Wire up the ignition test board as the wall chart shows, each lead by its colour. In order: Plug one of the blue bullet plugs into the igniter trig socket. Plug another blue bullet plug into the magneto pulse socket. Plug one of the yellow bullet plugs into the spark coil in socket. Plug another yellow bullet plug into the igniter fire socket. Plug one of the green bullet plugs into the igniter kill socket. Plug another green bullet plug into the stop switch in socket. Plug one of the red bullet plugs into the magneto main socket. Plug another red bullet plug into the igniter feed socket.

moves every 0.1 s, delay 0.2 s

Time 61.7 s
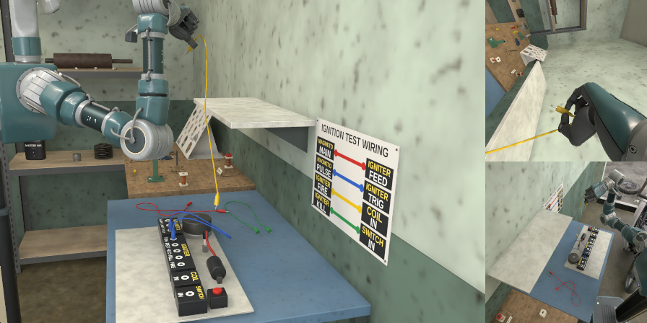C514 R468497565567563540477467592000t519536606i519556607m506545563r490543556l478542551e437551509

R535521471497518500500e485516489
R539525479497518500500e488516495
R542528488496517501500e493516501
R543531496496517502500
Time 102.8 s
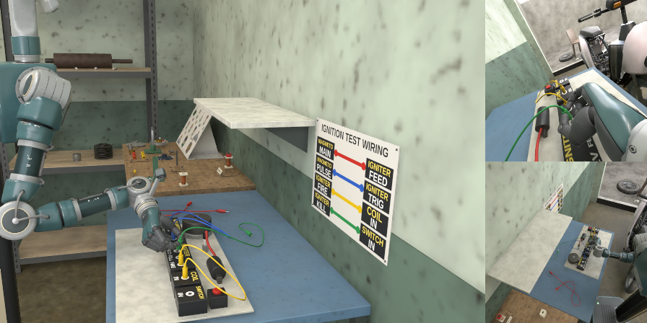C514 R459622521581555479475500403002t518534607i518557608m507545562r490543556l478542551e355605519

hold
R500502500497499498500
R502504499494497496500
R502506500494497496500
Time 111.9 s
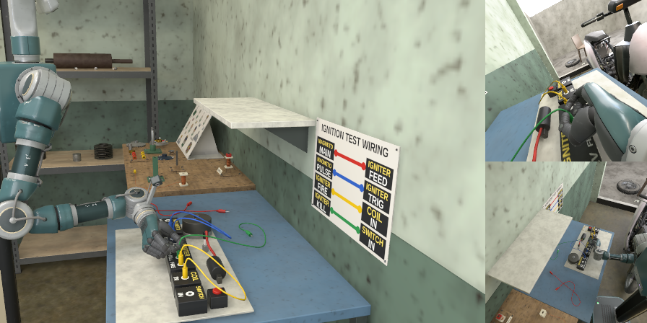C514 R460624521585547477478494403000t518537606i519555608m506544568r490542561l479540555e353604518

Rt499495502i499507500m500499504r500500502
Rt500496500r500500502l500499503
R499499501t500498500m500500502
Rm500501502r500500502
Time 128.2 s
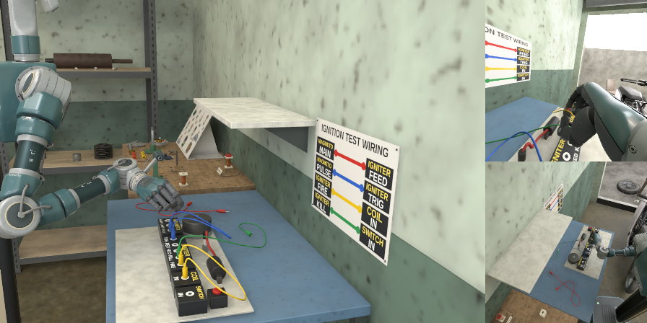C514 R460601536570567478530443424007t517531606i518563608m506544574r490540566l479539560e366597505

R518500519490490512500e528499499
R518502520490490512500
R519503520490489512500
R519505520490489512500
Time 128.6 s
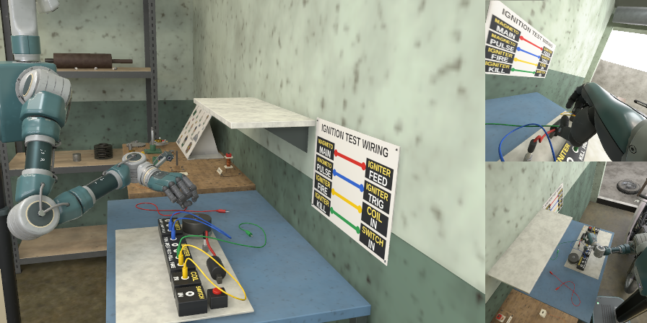C514 R467601544562575476551439439007t517531606i518563608m506544574r490540566l479539560e378597506

R520506520491489511500
R520508520491489511500e528496504
R520509521491489512500e528495505
R521510521491489512500e527496508
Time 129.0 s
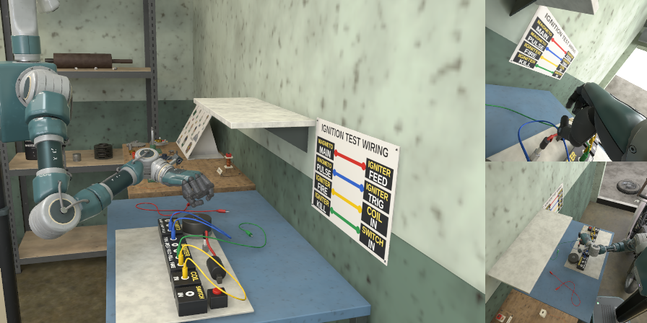C514 R474604552553580473567440456007t517531606i518563608m506544574r490540566l479539560e386597508

R521511521491489511500e525497509
R520513521491489511500e524496510
R520513521491489512500
R520515521491488512500
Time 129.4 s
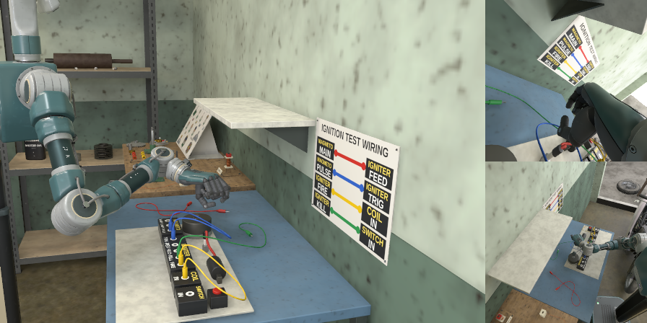C514 R484610562543584467583449479007t517531606i518563608m506544574r490540566l479539560e400595514

R520516521491488511500
R520517520491488510500
R519517520491488511500
R518519519491488511500
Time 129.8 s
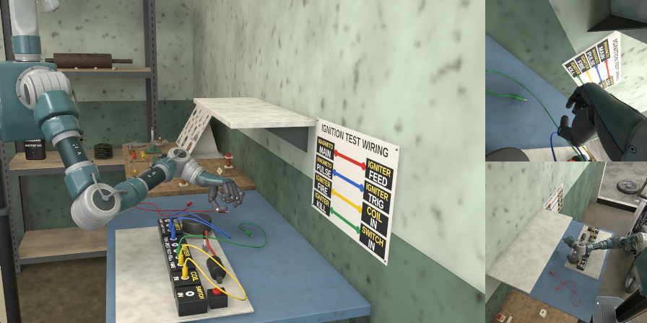C514 R492617571535585461593462500007t518531606i518563608m506544574r490540566l479539560e409594521

R518520518491488511500
R516521516491488511500
R514521515492488510500
R511520512492489509500
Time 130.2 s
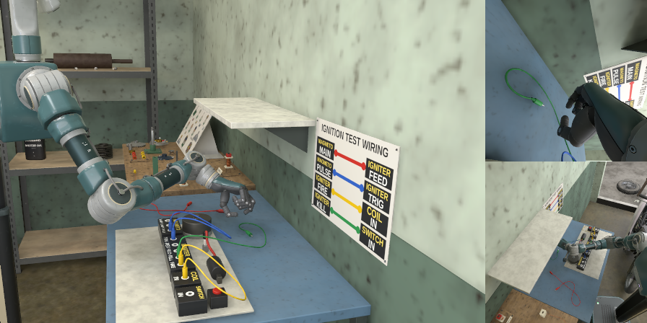C514 R500625579528584453596480521007t518531606i518563608m506544574r490540566l479539560e416593529

R508519509493490508500
R504515505495492507500
R501511502496494505500
R499505501
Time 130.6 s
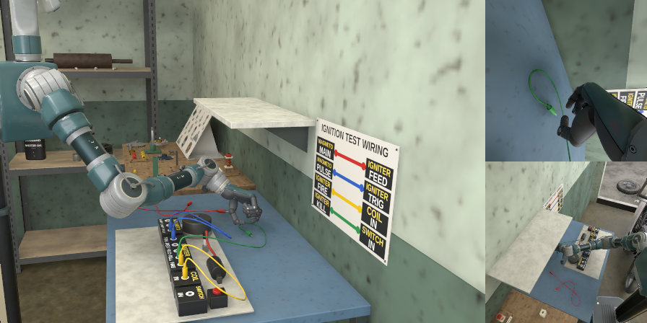C514 R505633583525581448593494536007t518531606i518563608m506544574r490540566l479539560e420591533

hold
hold
hold
hold
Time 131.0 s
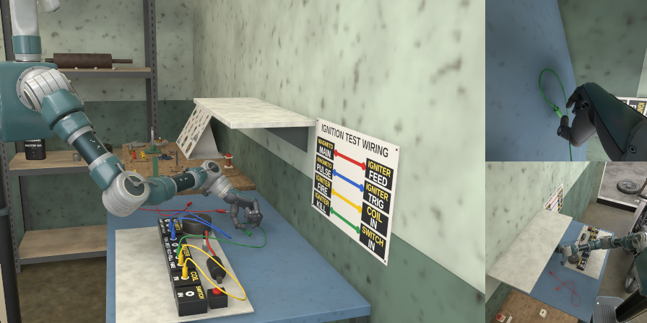C514 R505637584525580446591500541007t518531606i518563608m506544574r490540566l479539560e421591534

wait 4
R498505500
R498510501
R498511501
R499509501500499500500
R498506501
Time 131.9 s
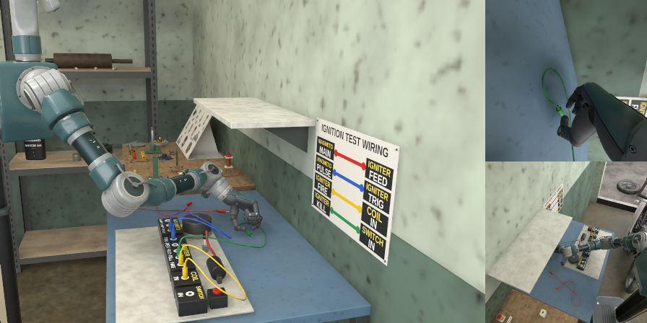C514 R505639584524580446591500541007t518531606i518563608m506544574r490540566l479539560e420592534

R498503500500500500500
R499501500
hold
hold
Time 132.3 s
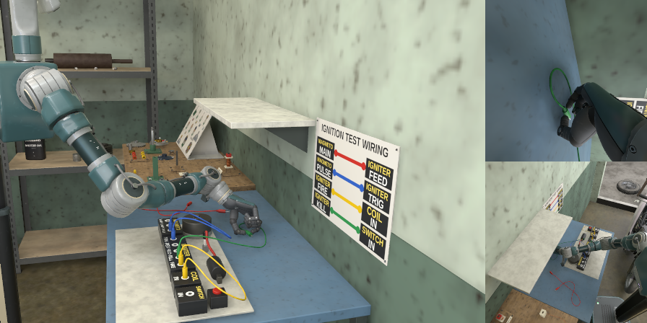C514 R505642584525581446591500542007t518531606i518563607m506544574r490540566l479539560e420592535

Rt500502501i500498501
Rt500505501i500496501
Ri500495500
R498501500t500503500i501495500
Rt500499500i501495500
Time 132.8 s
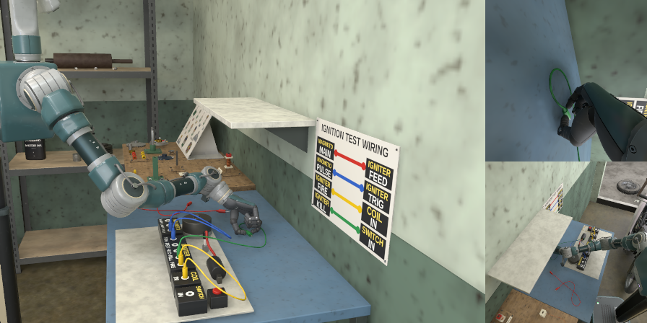C514 R505642584525581446591500542003t517534607i518561608m506544574r490540566l479539560e420592535

Rt501499499i501498499
Rt501505496i501494496m500500497r500500497l500500498
Rt501510494i501491495
Ri501491495m500500497r500500497l501500497
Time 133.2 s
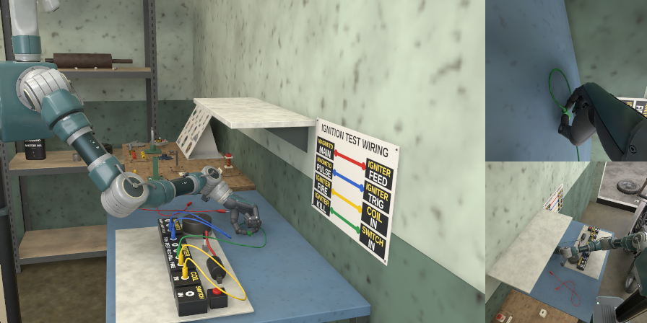C514 R505642584525581446591500541002t517534606i519558608m506544574r490540566l479539560e420592535

Rt502511494i502490495m500500497r500500497
Rm500500497r500500497l501501498
Rm500500497r500500497l500500498
Rm500500497r500500497l500500498
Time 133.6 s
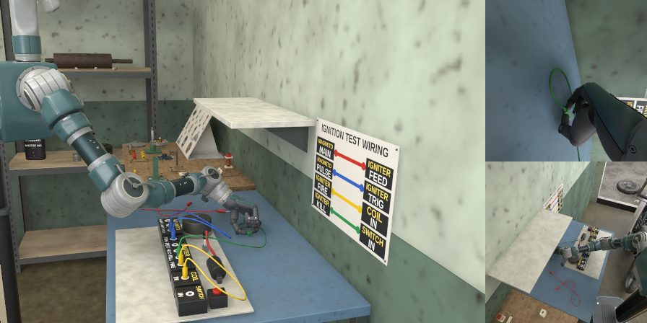C514 R505642584525581446591500542001t517535606i518558607m506544570r490540563l479540557e420592535

R498499500
R499491500501501499500m500500497r500501497l500501498e503496495
R499481498503502498500t501509496i502491496m500500497l500501498
R501471492507505496500t500506497i501494498l500501498
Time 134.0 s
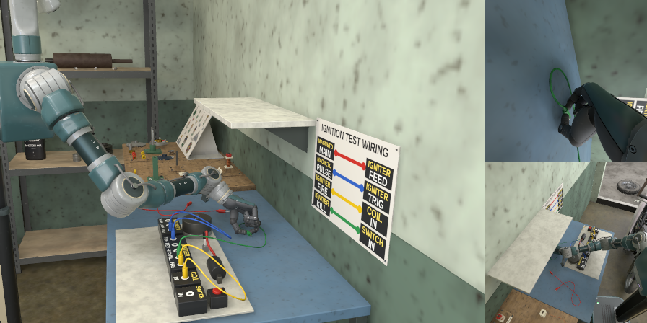C514 R505642584525581446591500541001t518535606i519558607m506544566r490540559l479540554e420592535

R503468484511507495500t500505498i500496498m500501498r500501499l500501498
R505468475514509494500
R505471467514510493500r499501499
R504474461515510493500r499501499
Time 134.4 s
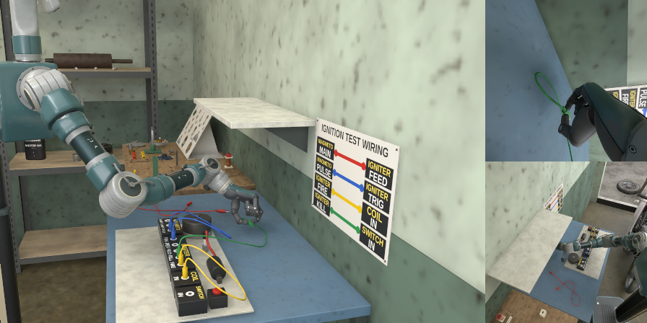C514 R507628578525587457594488531002t517534606i518558608m506545563r490541557l478542551e419589526

R504476459515510493500
R502478457515510493500
R499481456515509493500
R497482455515509493500
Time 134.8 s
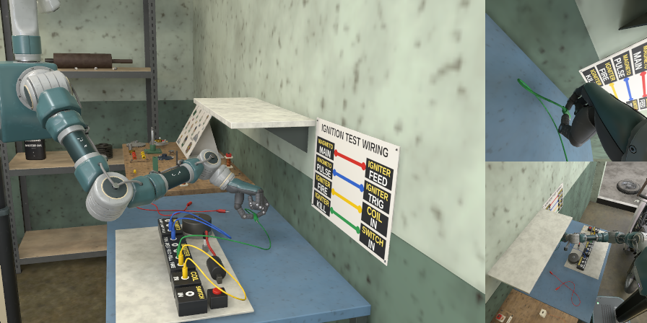C514 R510619564528592472596476515002t517534606i518558608m506545563r490542556l478542551e416587515

R495483454515510493500e475490470
R492485454515510494500
R490486455516510494500
R487488456516510494500
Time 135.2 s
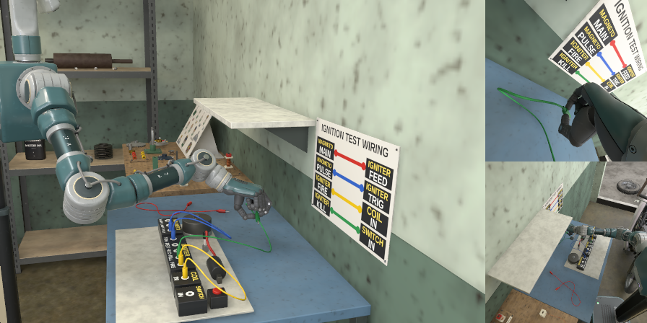C514 R510612545533594490594466495002t517534606i518558608m506545563r490542556l478542551e406583501

R485490456515510494500
R483491456515510495500r500501500
R481493457515510495500
R478495459515510494500
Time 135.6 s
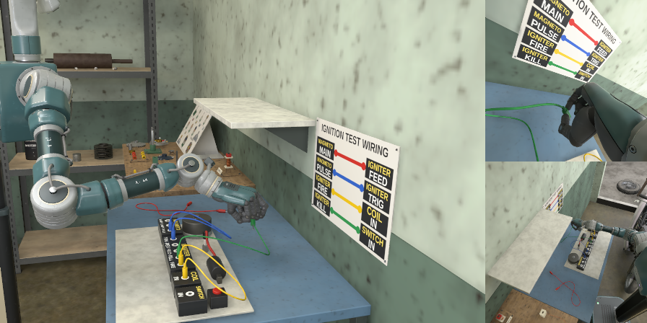C514 R505607524540591509588464471002t517535606i518558608m506545563r490542556l478542551e388583492

R476497461515510494500
R474499462516510495500e465503500
R473501463516510495500e466501500
R472504464515510495500e467502504
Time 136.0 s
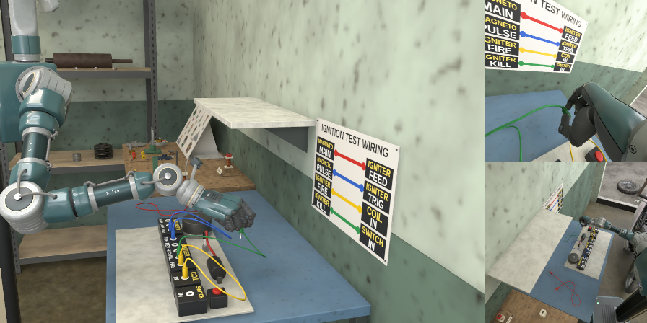C514 R497605507549584523580467450002t517535606i518558608m506545563r490543556l478542551e372586492

R471506466515510495500e468502506
R469509469516511495500e469502508
R469513471516511496500
R470517474515510496500
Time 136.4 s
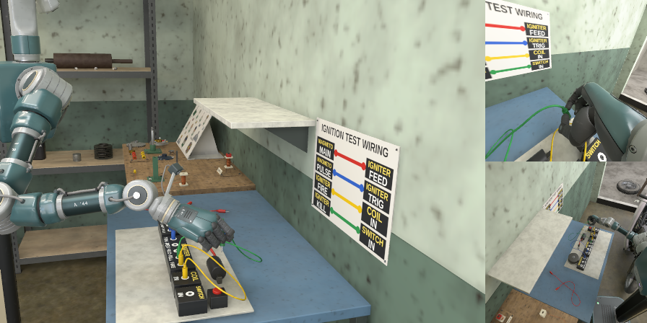C514 R487606493557575533571475434002t517535606i518558608m506545563r490543556l478542551e361587492

R472519477515510495500
R476522482514510496500
R481523488513509497500
R488520494510507497500
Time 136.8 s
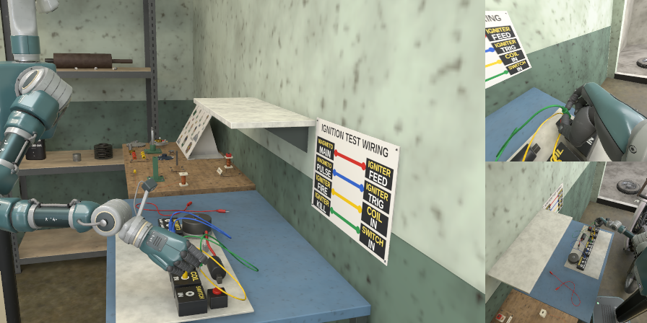C514 R474615480567562540557491418002t517535606i518558608m506545563r490543556l478542551e346588498

R494516498507505498500
R499509500
hold
R500499502500500500500
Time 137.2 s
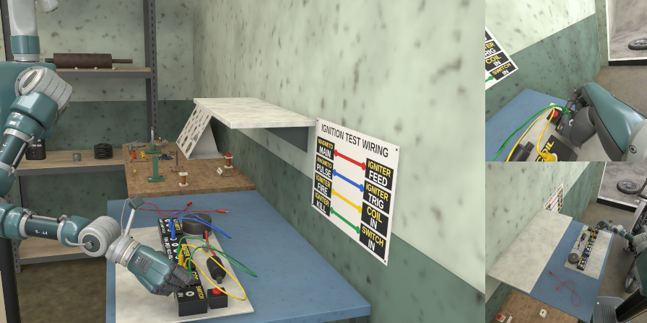C514 R471621478572555542551499414002t517535606i518558608m506545563r490543556l478542551e344591501

R500499502
hold
hold
hold
R501500502
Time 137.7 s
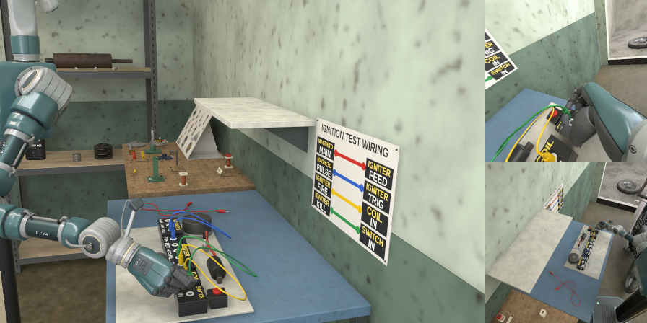C514 R471621478572555542551500414002t517535606i518558608m506545563r490543556l478542551e344591502

hold
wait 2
R500502501499499499500
R500504501498499499500
R499505501498499499500
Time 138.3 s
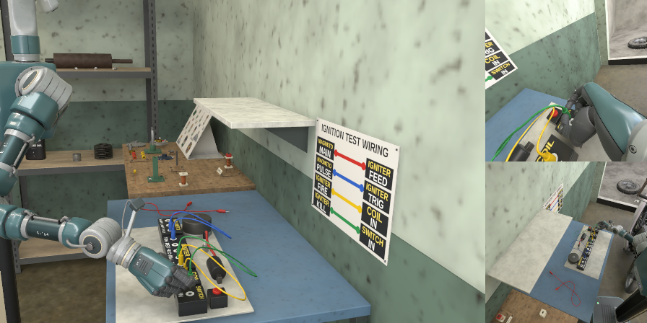C514 R472621478572555542551499414002t517535606i518558608m506545563r490543556l478542551e344591501

R499505502
R500505502
R501503501
R500501501
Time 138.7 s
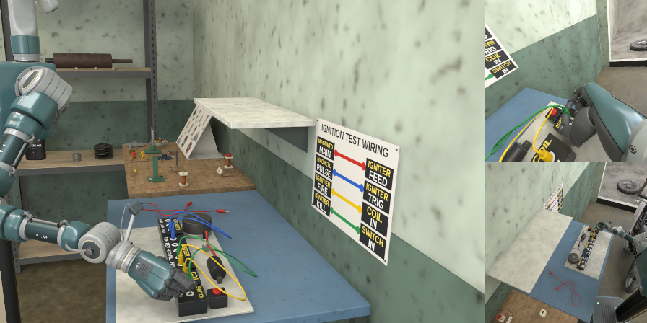C514 R471624478572555542552497415002t517535606i518558608m506545563r490543556l478542551e344590501

hold
hold
hold
R501500501t501507496i501493496
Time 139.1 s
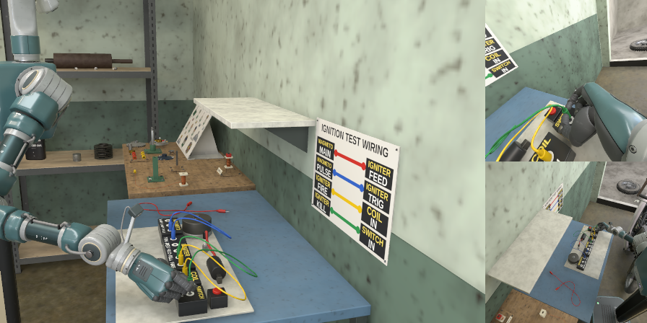C514 R471625478572555542552497415002t517535606i518558608m506545563r490543556l478542551e344590501

R501501501t502509496i502492496
Ri502491496
R500502502
R500503502
R500504501
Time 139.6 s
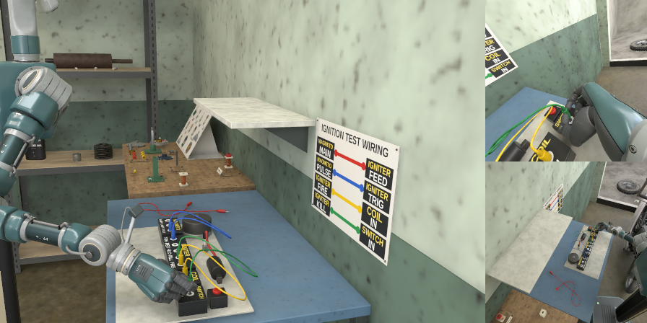C514 R471625478572555542552497415002t518534606i519557608m506545563r490543556l478542551e344591501

R500504501t501512494i501490494
R500504501t500514493i501488493
R500505502t500516491i502486491
R500505502t500517490i502485490
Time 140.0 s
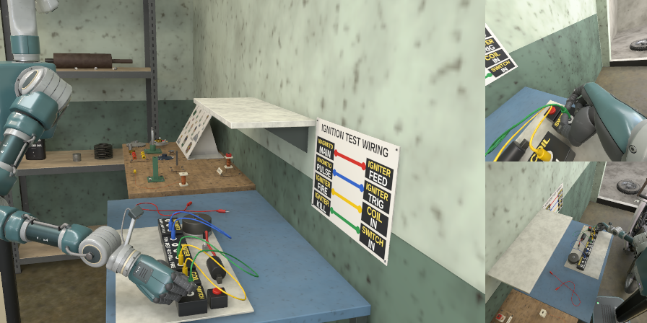C514 R471626478572555542552497415001t520535606i519557608m506545563r490543556l478542551e344590501

Rt501519488i500484488
R499504500t502520488i502482488
hold
hold
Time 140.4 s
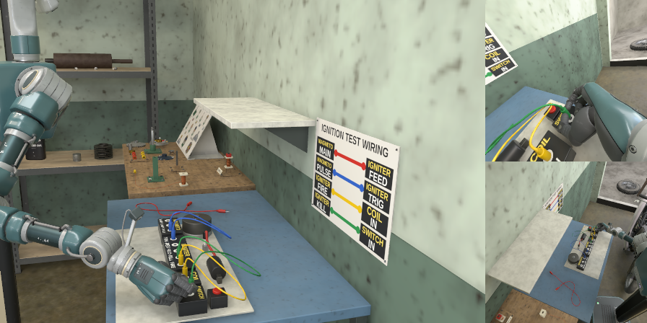C514 R472626478572555542552497415001t519535607i519557608m506545563r490543556l478542551e345591501

hold
R498504501t501522485i504480485
R497505500t501524484i504479484
R497506501t501524483
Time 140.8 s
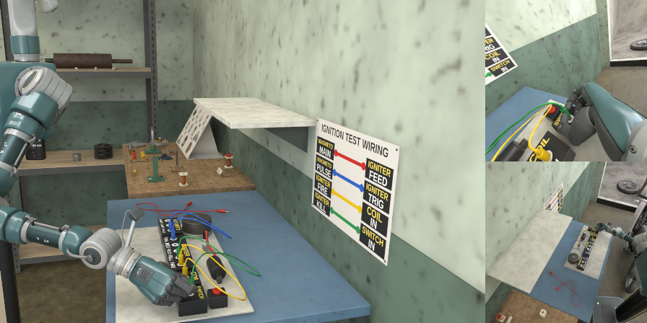C514 R472627478573555542552497415001t520535607i519557608m506545563r490543556l478542551e345591501

R497507501
R498506501i505478483
R498507501
hold
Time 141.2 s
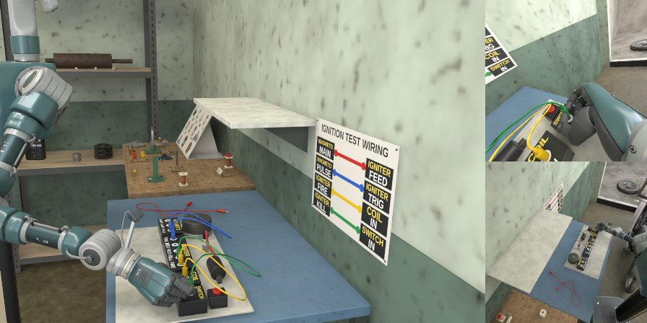C514 R471627478573555542552496415001t520535607i519557608m506545563r490543556l478542551e345590501

R499508502
hold
hold
R501500501500500500500
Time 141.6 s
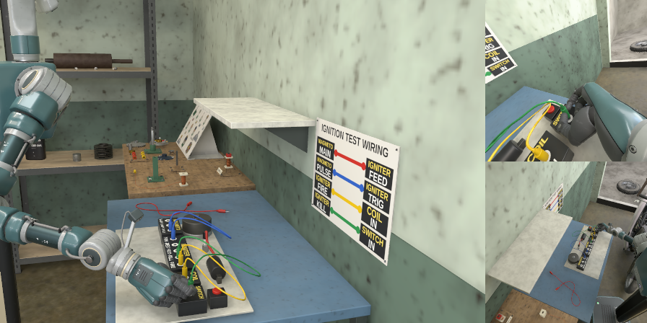C514 R471627478573555541552496415001t521535607i518557608m506545563r490542556l478542551e345591501

hold
hold
R500500501
R500499501500500500500
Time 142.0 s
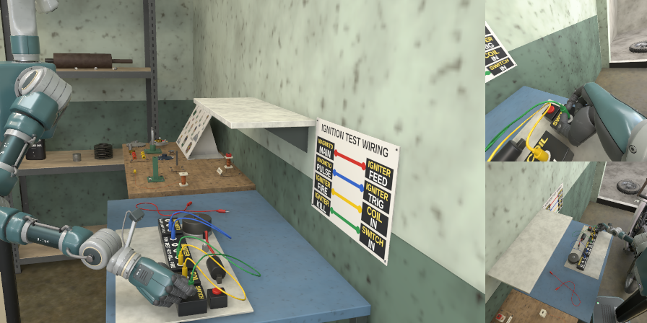C514 R472627478572556541552495415001t521535607i518557608m506545563r490543556l478542551e345591502

hold
hold
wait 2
Rt499513492i503488493
Rt501500500i500499500
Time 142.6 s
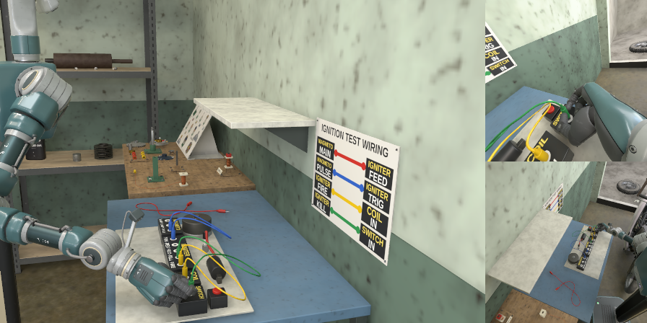C514 R472627478572556541552495415001t521535607i518557608m506545563r490543556l478542551e345591502

Rt500499500i500501500
R500500502t500498500i500502500
Rt500498500i500503500
Rt500497500i500503500
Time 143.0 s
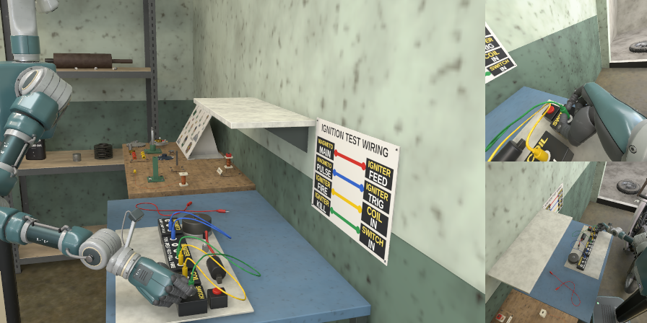C514 R471627478573555541552495415003t521533608i518558608m506545563r490543556l478542551e345591502

Rt500496500i499503500
Rt500498500
hold
hold
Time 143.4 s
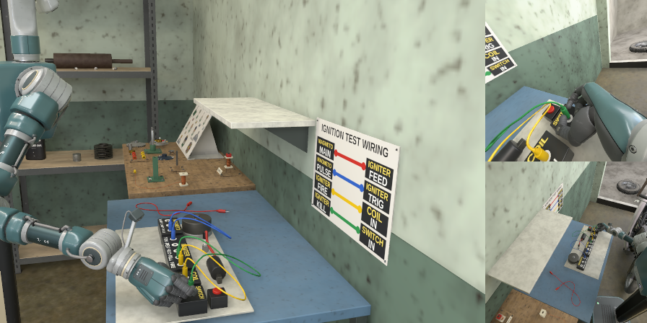C514 R472627478572556541552495415008t521530607i518562608m506545563r490543556l478542551e345591502

R500500501
R499502501502500500500
R499499501
R499493502
R500490502
R501493502t499500500i500501500m500499503r500499502l500499502
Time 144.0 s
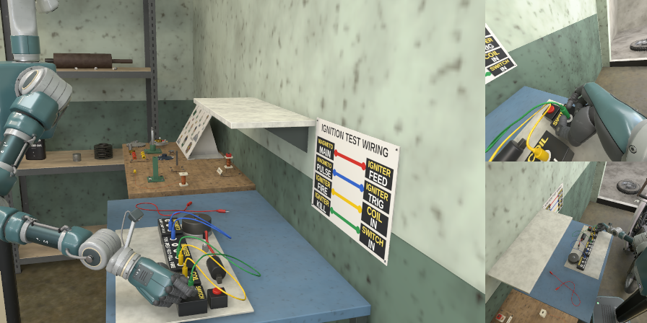C514 R471627478572555542552497415008t521530607i518562608m506545563r490543556l478542551e344590501

Rt498501499m500499507r500497504l500499503
Rt498501499m500498507r500498506l501497504
Rt498501499m500500506r500499503l501499505
R500498502m500500505r500500502
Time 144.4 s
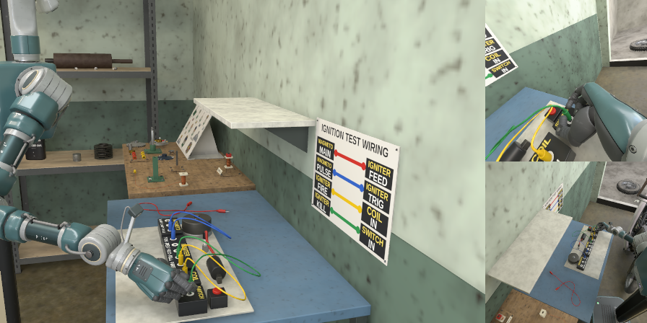C514 R471625478572555542552497415008t519530607i518563608m506543568r490541559l478541553e344591501

R501496502m500500502r500500502l500500503
R502495502m500500502
R502494502r500500502l500500502
R501495502r500500502
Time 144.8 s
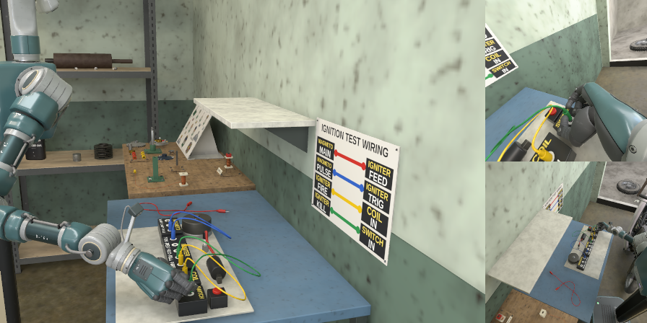C514 R472624478572555542552497415007t518531606i518563608m506543573r490540563l478539558e344591501

R500497501r500500502
R500499501r500500502
hold
hold
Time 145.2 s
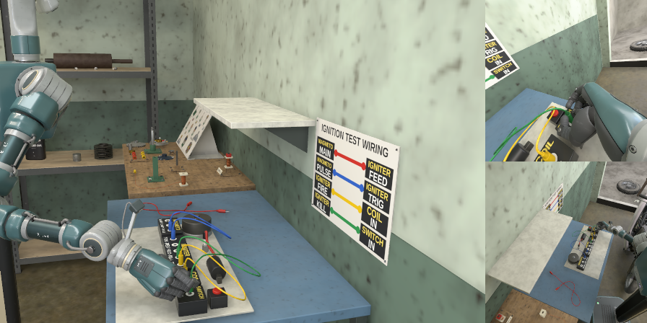C514 R472622478572555542552497415007t518531606i518563608m506543574r490540565l478539559e344591501

Rt500505500i501494500
hold
hold
hold
hold
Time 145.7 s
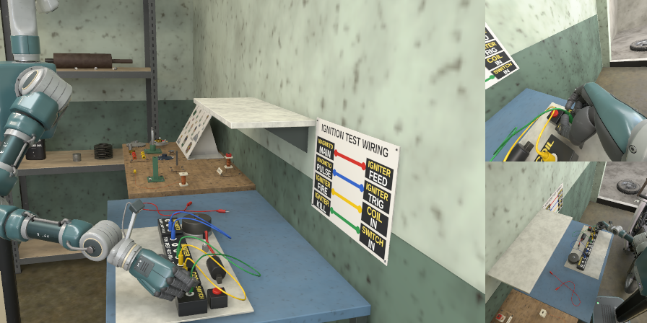C514 R472622478572555542552497415000t518535606i519558608m506543574r490540566l478539559e344591501

Rt500501500
Rt500501499i500496498r500500499l501500500
Rt499500500i500499500r501500500
R500501501t500501499i500497499r500500499
R500503501t501505497i501495497m500500498r500500497l500500498
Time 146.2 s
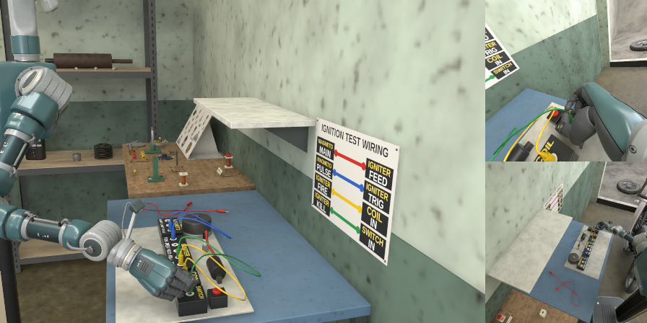C514 R472622478572555542552497415000t518537606i519556608m506543574r490540566l479540559e344591501

R500505501t501507496i501493496m500500497
R499506501t500506497i501494497m500500497r500500497l501500497
R498507501t499505498i501495498m500500497r500500497
R498509501m500500497r500500497l501500498
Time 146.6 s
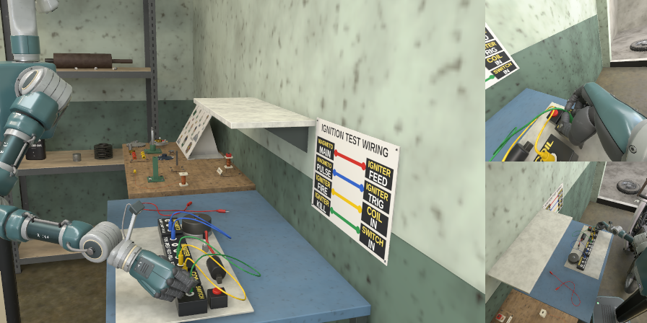C514 R472623478573554542552497415000t519537605i519555607m506543571r490540563l479540558e345591501

R498511501m500500497r500500497l500500498
R498513502t499504499m500500497r500500497l500500498
R498514502m500500497l500500498
R498516502m500500497r500501498l500501498
